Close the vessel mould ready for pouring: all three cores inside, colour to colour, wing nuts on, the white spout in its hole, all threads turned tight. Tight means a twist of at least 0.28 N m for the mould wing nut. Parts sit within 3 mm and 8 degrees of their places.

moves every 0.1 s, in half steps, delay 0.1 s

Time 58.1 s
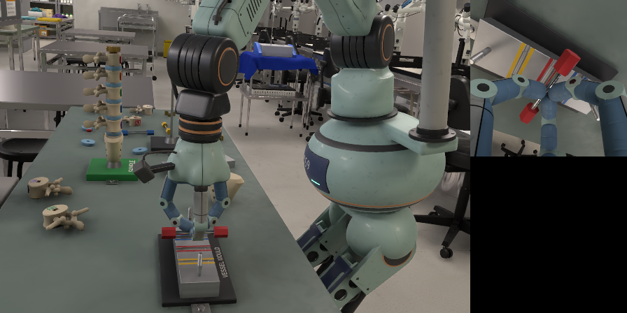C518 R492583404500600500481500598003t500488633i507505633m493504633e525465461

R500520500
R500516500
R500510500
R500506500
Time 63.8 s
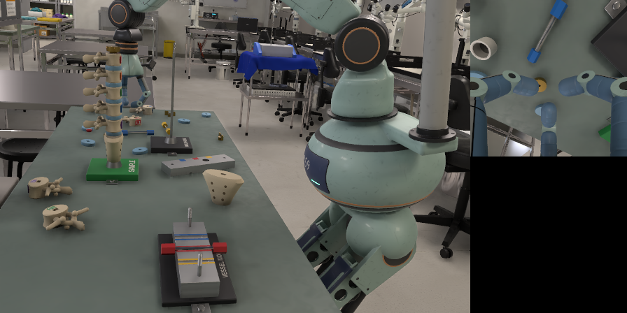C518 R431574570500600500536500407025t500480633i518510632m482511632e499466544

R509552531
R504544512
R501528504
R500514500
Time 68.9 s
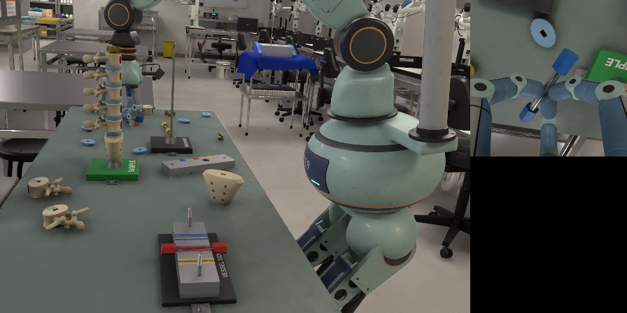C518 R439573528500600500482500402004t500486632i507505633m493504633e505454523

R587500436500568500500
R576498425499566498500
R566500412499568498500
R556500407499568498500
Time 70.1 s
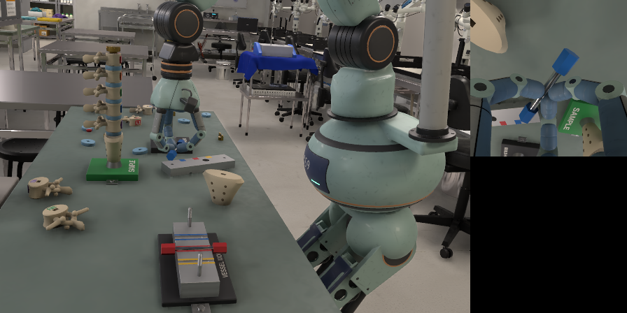C518 R476572468500600501401500516004t500486632i507505633m493504633e522442497

R525500393500568500500
R526502395497568500500
R526500395497568500500
R526500395500568500500
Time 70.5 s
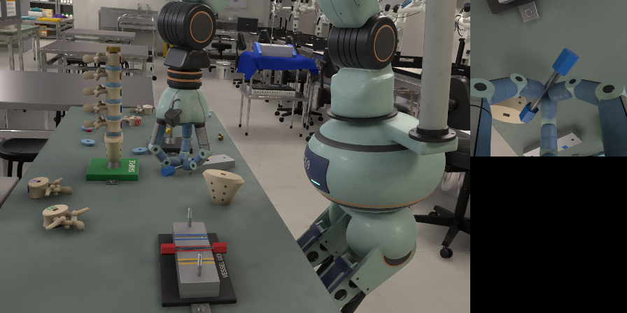C518 R483573444500600500422500563004t500486632i507505633m493504633e524446486

R526504395500566500500
R525512399498562501500
R521524414498552501500
R515538442497538500500
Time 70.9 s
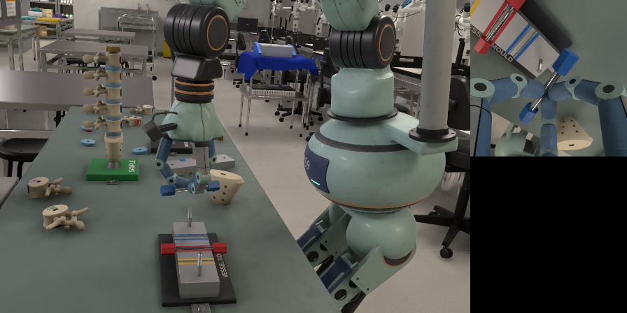C518 R489574421500600501462499593004t500486632i507505633m493504633e526453473

R508540468497524500500
R503532488
R500520497
hold
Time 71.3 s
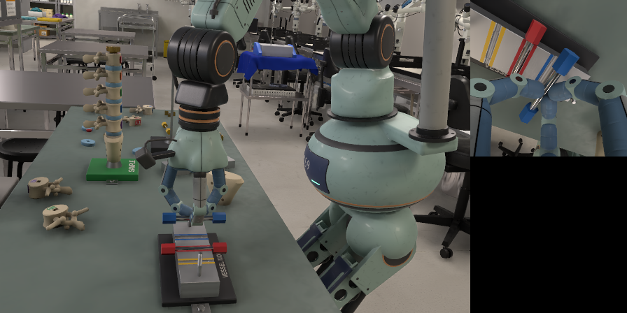C518 R491582413500600500481500598004t500486632i507505633m493504633e524460466

hold
hold
R498502501
R497506502
R497514502
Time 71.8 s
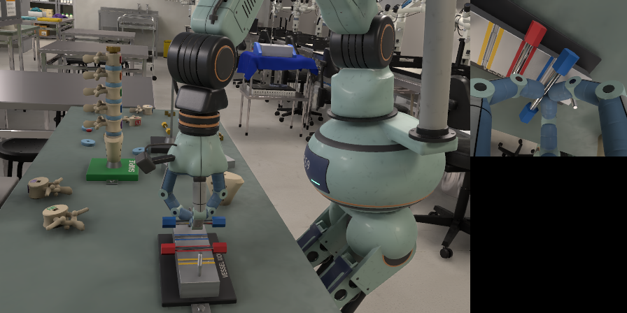C518 R491583413500600500481500598004t500486632i507505633m493504633e524461466

R497518502
R498520501500498500500
R498518501
R498512501
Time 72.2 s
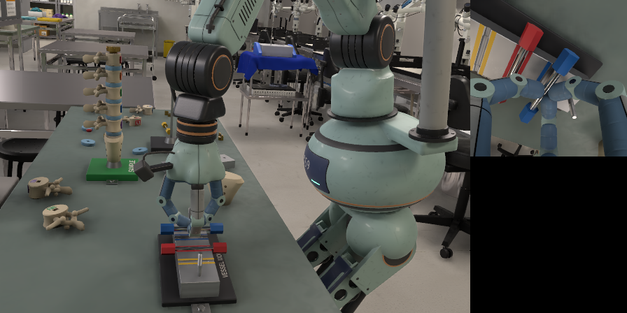C518 R491586413500600500480500598004t500486632i507505633m493504633e523463465

R500508500
hold
hold
hold
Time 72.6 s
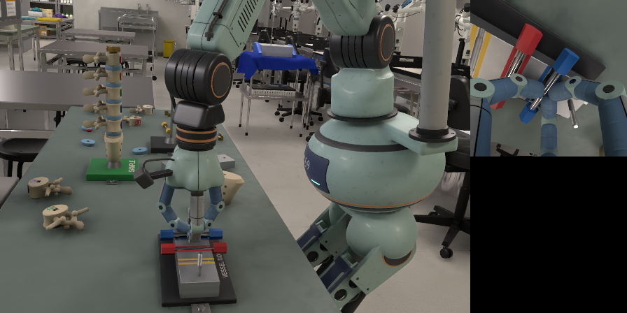C518 R490588413500600500480500598004t500486632i507505633m493504633e523464464

Rt500504498
R500498500t500500499i501500498m500500498
R500496500t500492500i510505499m490505499
R500494500t500487502i516508500m484509500
R500484500t500488501i515508501m484508501
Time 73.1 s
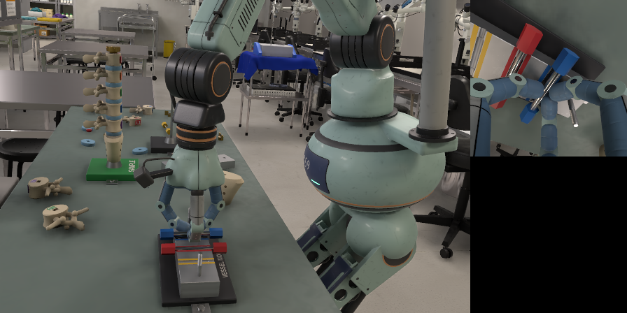C518 R490588413500600500480500598013t500482632i511507631m489507632e523463465

R500472500m490506501
R500452500t500498499
R500440500m499501500
R500446500
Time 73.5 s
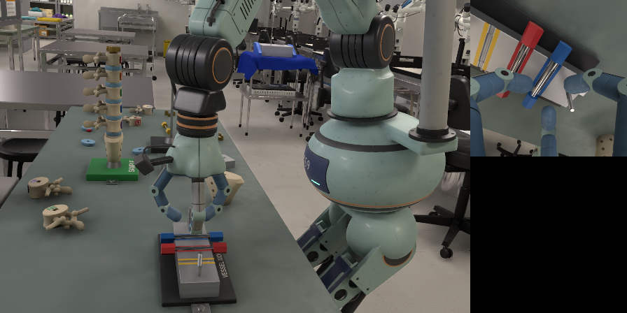C518 R490582413500600500480500598038t500473633i523513632m477514633e524460467

R500464500
R500484500
hold
hold
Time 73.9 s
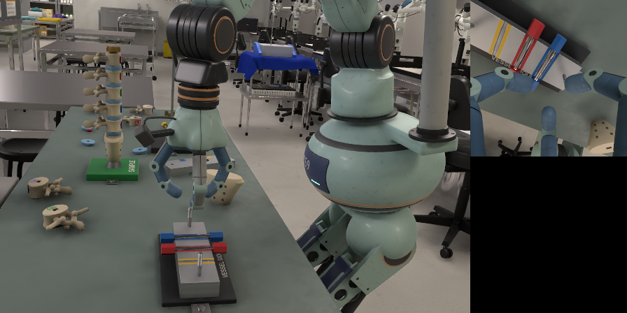C518 R490573413500600500480500598038t500473633i524514633m476514633e526455469

hold
hold
hold
R500500513500496500500t500503500i498499500m502499500
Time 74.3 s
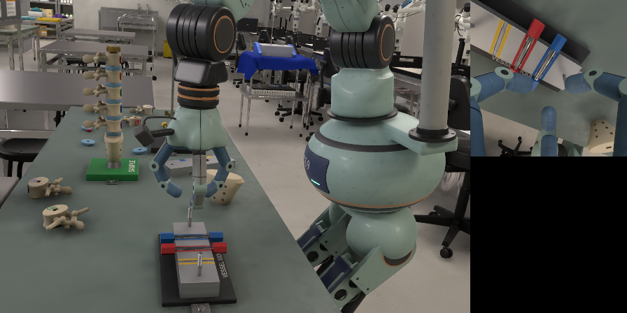C518 R490573413500600500480500598038t500473633i524514633m476514633e526455469

R499500531500490500500t500506500i496498500m505497500
R500500558500480500500
R502500583500472500500i496498500m505497500
R501498598500470500500t500502500i496497500
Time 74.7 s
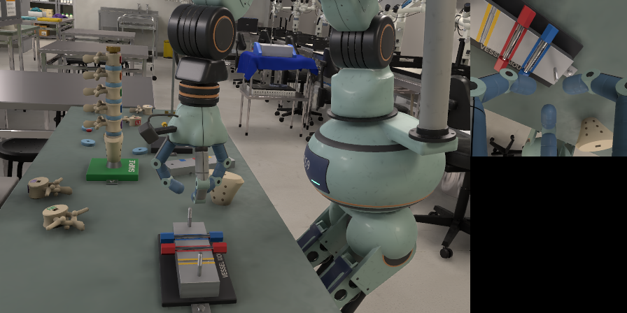C518 R490573420500600500472500596030t500478633i521512633m480512633e526452473

R502498606500468500500t500498500i499500500m501499500
R503500607502466499500t500503497i493496496m507496495
R503500613503466500500t500502500i499499500m501499500
R501500611503466500500t500505498i494496497m506496497
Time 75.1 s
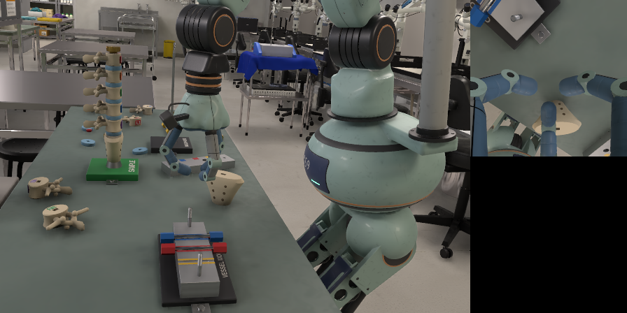C518 R490573443500600499449501586024t500479632i517510632m484509632e527444485

R502500608502466499500t500500502i501501502m498501502
R502500608502466499500
R503498610500466500500
R503498607501466502500
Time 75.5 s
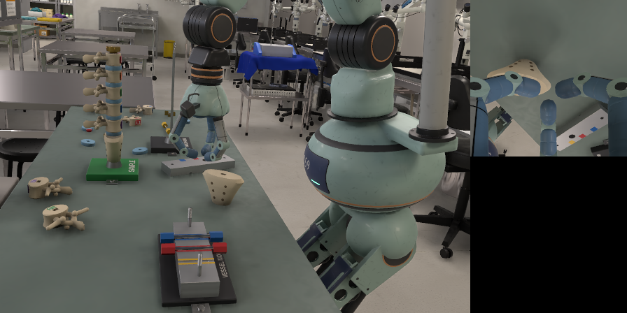C518 R490573471500600499426501568020t500481633i515509632m485508632e529437500

R502500608503466500500i501500500
R500500610502466499500
R500500610502466499500
R503498610503466500500
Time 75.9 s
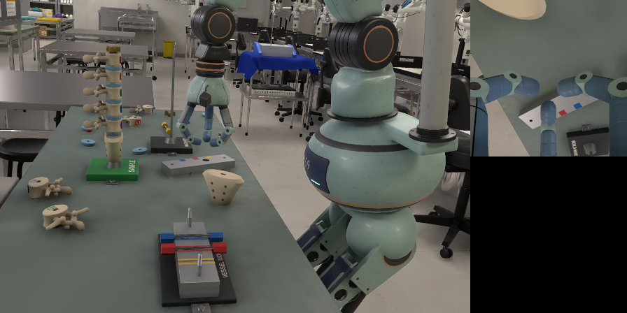C518 R491573495500600499412501547022t500481633i516509632m484509632e530434510

R501500611503466500500
R501500611503466500500
R501500611502466499500
R500500610502466499500
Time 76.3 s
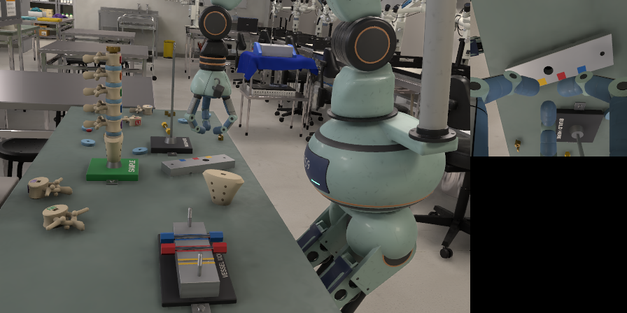C518 R491573516500600500403500526022t500481633i516509632m484509632e530433517

R497500609503466500500
R496500611503466500500
R493500610502466499500
R489500611502466499500
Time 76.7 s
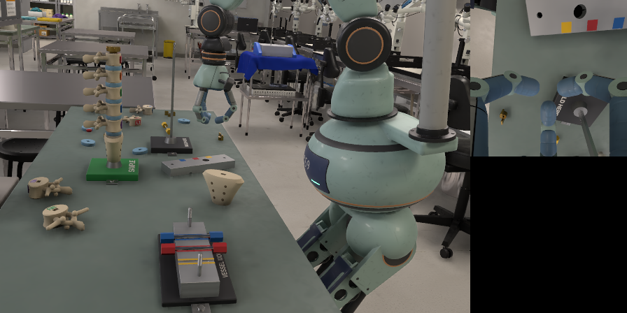C518 R490573543500600500400500497022t500481633i516509632m484509632e528434530

R484500612501466502500
R475500607501470502500
R463500601502478499500
R449502597502486499500
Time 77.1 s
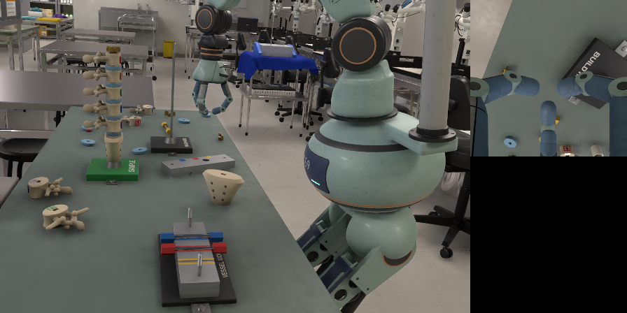C518 R487572564499600499403499476022t500481633i516509632m484509632e526437538

R437502588503492500500
R425502580
R417504573
R420516563
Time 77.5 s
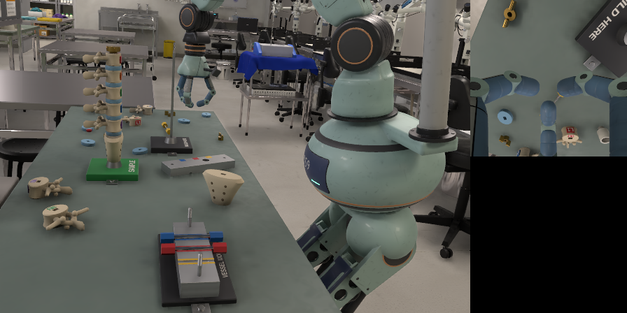C518 R473573584500600500405500468022t500481633i516509632m484509632e518446548

R427532556
R449546538
R472554520
R488544507
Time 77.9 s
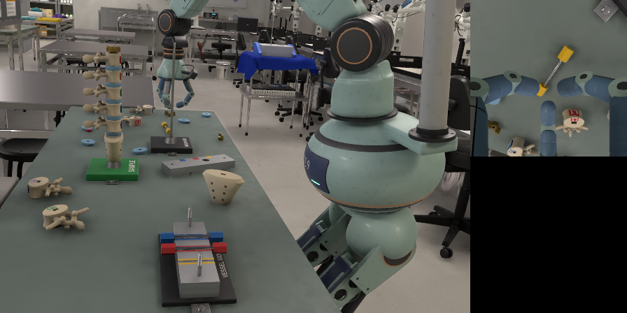C518 R457580596500600500405500469022t500481633i516509632m484509632e507461558

R497528502
R500512500
hold
hold
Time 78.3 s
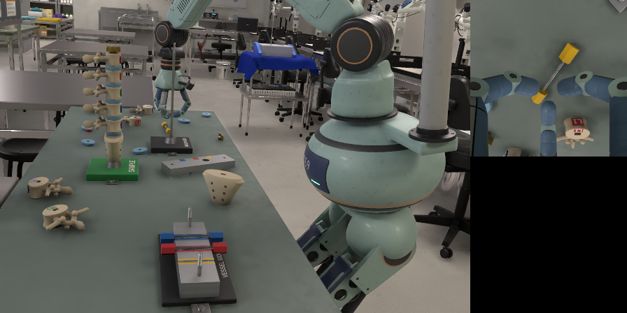C518 R456586597500600500405500469022t500481633i516509632m484509632e506464559

hold
R496504498
R493510498
R490522497
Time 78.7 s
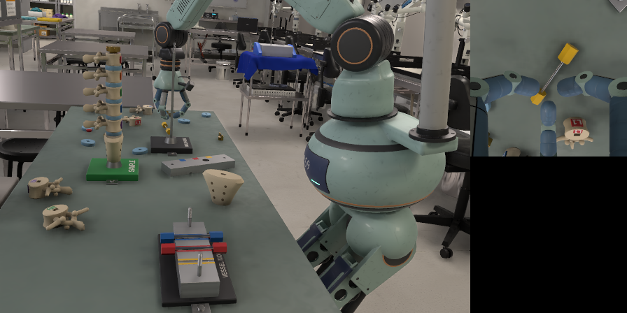C518 R455586597500600500405500469022t500481633i516509632m484509632e506464558

R489530496
R492534496499500498500
R497530500
R498522501
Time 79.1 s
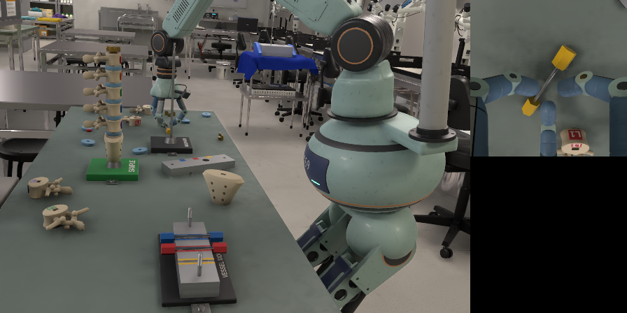C518 R454593596501600500405500468022t500481633i516509632m484509632e503469559

R500514500
hold
hold
hold
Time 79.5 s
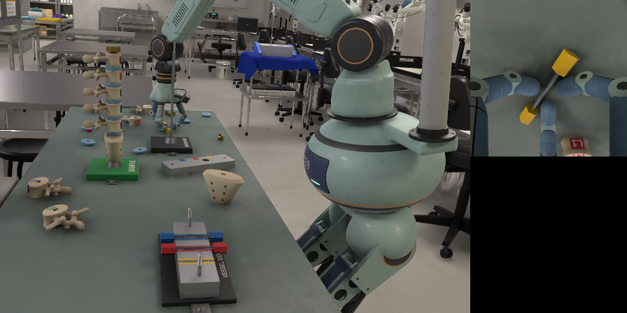C518 R454595596500600500405500469022t500481633i516509632m484509632e502471560

Rt500506499i496498500m504498500
hold
Rt500505500i496498500m504498500
Rt500504500i496498500m504498500
Rt500504500i496498500m504498500
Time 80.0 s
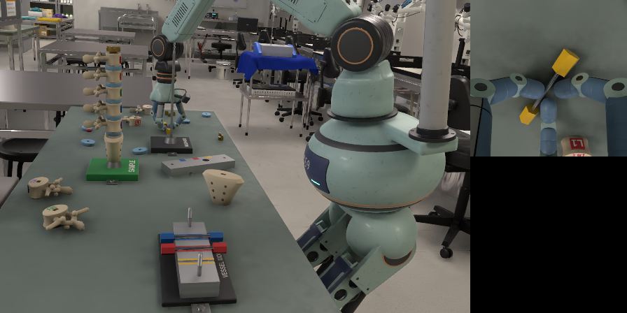C518 R454595596500600500405500469012t500486632i513507632m488507632e502471560

Rt500504500i496497500m504498500
Rt500504500i496497500m504497500
Rt500499500i496497500m504497500
Ri495497500m505497500
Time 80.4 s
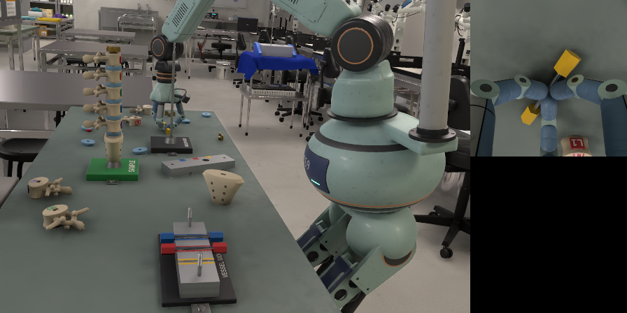C518 R454595596500600500405500469004t500490633i509505633m492505633e502471560

Rt500501499i497498499m503498499
Rt500504498i497498497m503498497
Rt500506497i496498495m504497495
R500494500
R500482500
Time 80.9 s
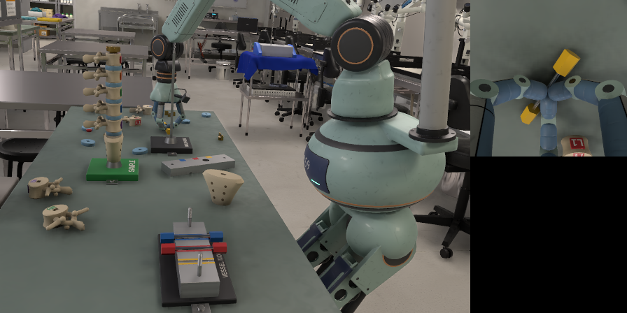C518 R454595596500600500405500469001t500490632i507504632m493504632e502471560

R502458499
R506430495500498500500
R519418482500496500500
R538420465500492500500
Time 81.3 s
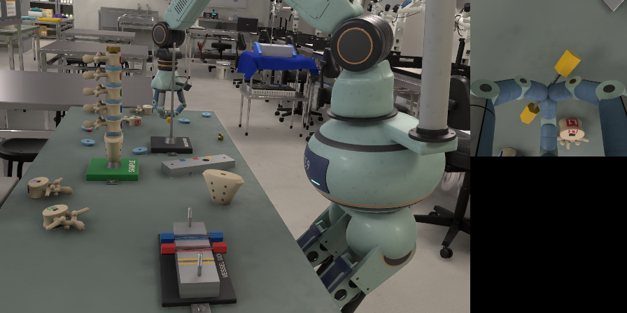C518 R455584595500600500405500468001t500490632i507505632m493504632e505465558

R557438447500488500500
R572466433499482498500
R578486425499480498500
R578496425499480498500
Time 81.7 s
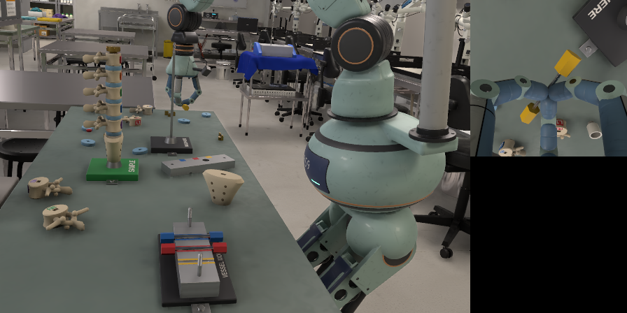C518 R471573581500600500410500456001t500490632i507505632m493504632e517446547

R578500421499478498500
R572500420499478498500
R566500412499478498500
R556500407499480498500
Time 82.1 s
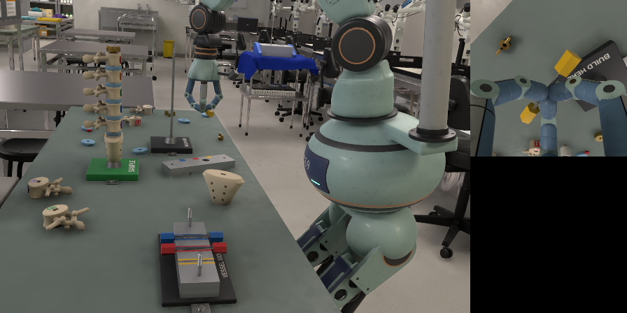C518 R485573565500600500418500443001t500490632i507505632m493504632e524439540

R545500403499480498500
R532498398500478500500
R520498393500478500500
R513500390499478498500
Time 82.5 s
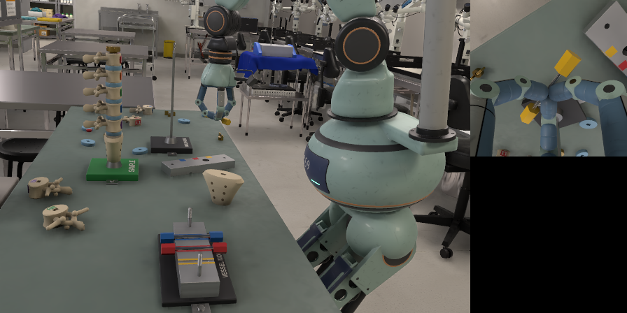C518 R495573543500600501428500431001t500490632i507505632m493504632e530433529

R507500393497480500500
R503500391497480500500
R500500390497480500500
R497500387497478500500
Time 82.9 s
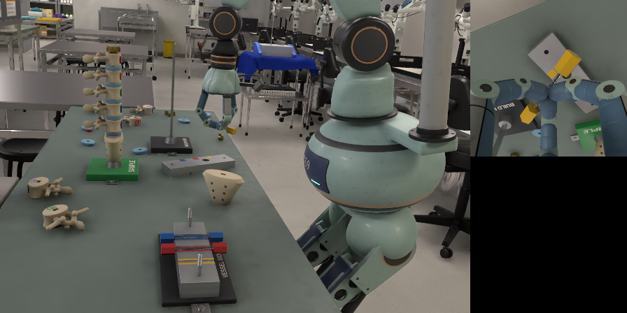C518 R497573517500600501441501419001t500490632i507505632m493504632e533432517

R496500388497478500500
R496500391499480498500
R496500391499480498500
R495500387497478500500
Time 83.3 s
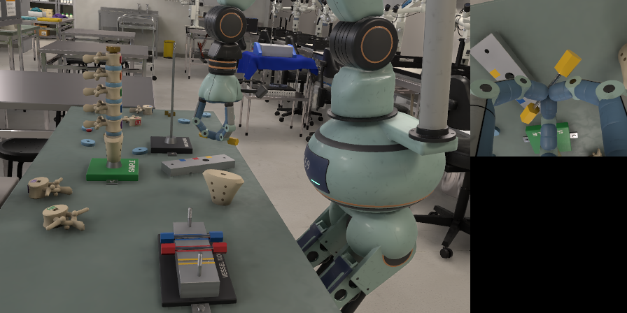C518 R497573495500600501454501411001t500490632i507505632m493504632e533432511

R494500390497478500500
R493500388498480501500
R494502390498480501500
R496502388497480500500
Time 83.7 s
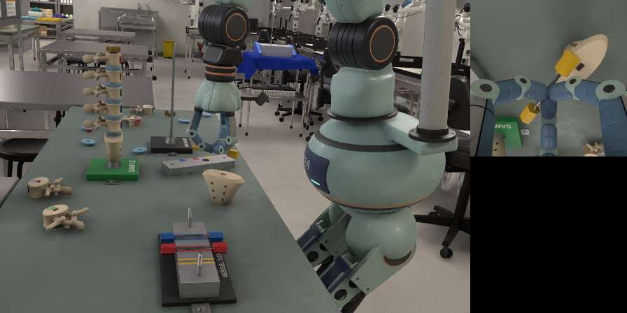C518 R496573471500600501468501405001t500490632i507505632m493504632e532435500

R496500388499478498500
R494500390499478498500
R496502391497480500500
R496500391498480501500
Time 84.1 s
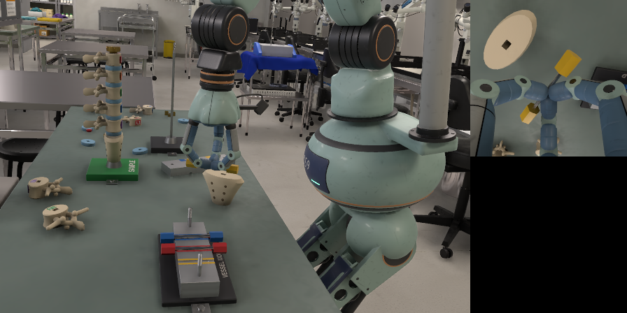C518 R496573444500600501486501401001t500490632i507505632m493504632e529442485

R497500390498478501500
R496500388497478500500
R496500391499480498500
R496502391500480500500
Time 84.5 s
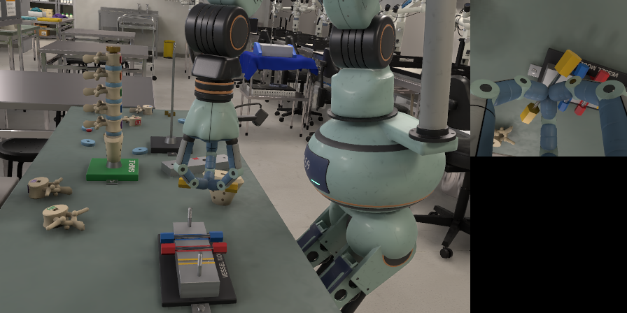C518 R495572422500600500501500400001t500490632i507505632m493504632e529448476

R497506393498480501500
R498512397498482501500
R497524413497486500500
R497538441497490500500
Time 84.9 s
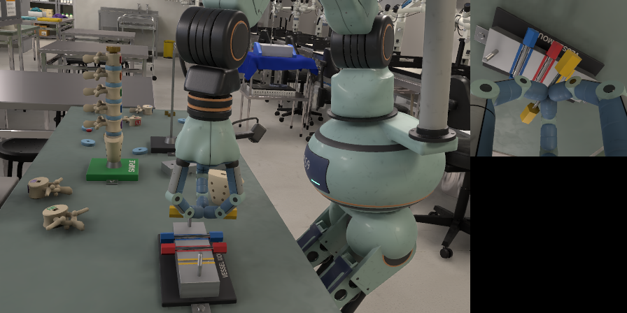C518 R495574399500600501515501401001t500490632i507505632m493504632e529460462

R498540468498494501500
R500532487
R500518497
R500508500
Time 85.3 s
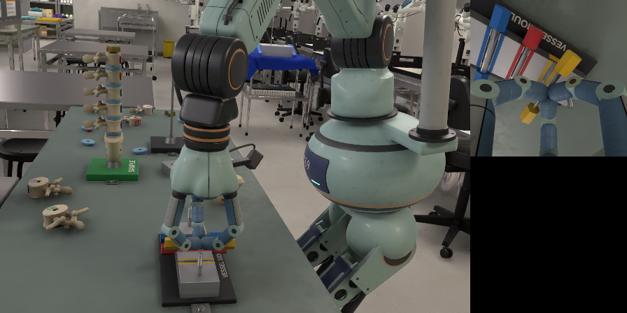C518 R495582393500600501519500402001t500490632i507505632m493504632e528470456

hold
hold
hold
R498502501500498500500
R498506501
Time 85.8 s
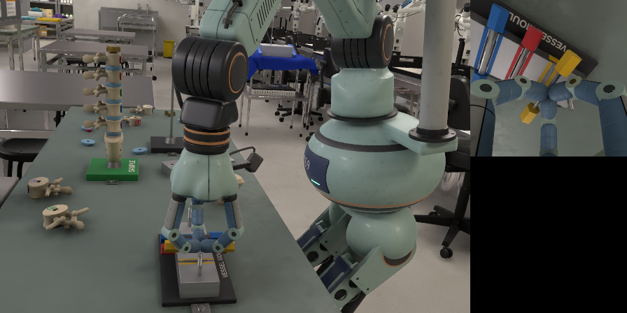C518 R495583393500600500519500402001t500490632i507505632m493504632e527470456

R496514501500496500500
R496518501500494500500
R498520501
R498518501
